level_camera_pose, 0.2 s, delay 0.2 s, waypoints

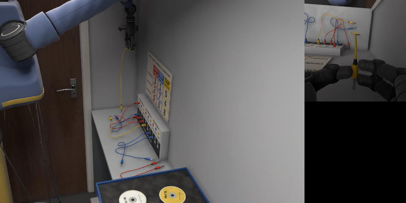R -108 634 2028, 4 100 2, -32 0 95, 6, tips 0 -16 159, 15 13 159, -15 13 160. Base. Camera 1144, 3 45 89, 100 -6 0
R473658757504600502468500595006t500500500i500500500m500500500 B500500500

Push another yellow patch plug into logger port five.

R473659757504600501469500595000t500507496i500492495m500494497
